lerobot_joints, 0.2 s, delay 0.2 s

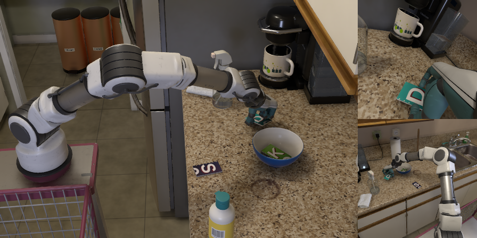R joints -57 -49 -132 87 -14 28 -25, 322 -803 31, 11 7 -99, 54 -84 0, 25, tips 17 19 107, 16 75 108, 6 44 68, -10 41 60. Camera -834 -478 951, 79 -4 -61, -7 -100 -3
{"j1.pos": -56.9, "j2.pos": -48.7, "j3.pos": -132.4, "j4.pos": 86.7, "j5.pos": -14.3, "j6.pos": 27.9, "j7.pos": -25.0, "grip.pos": 26, "thumb_x.pos": 16.6, "thumb_y.pos": 18.9, "thumb_z.pos": 106.6, "index_x.pos": 16.3, "index_y.pos": 74.6, "index_z.pos": 107.8, "middle_x.pos": 6.1, "middle_y.pos": 43.9, "middle_z.pos": 67.6, "ring_x.pos": -10.0, "ring_y.pos": 41.3, "ring_z.pos": 59.9}

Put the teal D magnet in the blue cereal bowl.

{"j1.pos": -51.9, "j2.pos": -44.8, "j3.pos": -129.5, "j4.pos": 83.2, "j5.pos": -17.1, "j6.pos": 33.7, "j7.pos": -17.3, "grip.pos": 11, "thumb_x.pos": 16.6, "thumb_y.pos": 25.8, "thumb_z.pos": 105.6, "index_x.pos": 17.3, "index_y.pos": 67.6, "index_z.pos": 105.8, "middle_x.pos": 6.1, "middle_y.pos": 44.3, "middle_z.pos": 63.0, "ring_x.pos": -10.0, "ring_y.pos": 42.3, "ring_z.pos": 56.9}
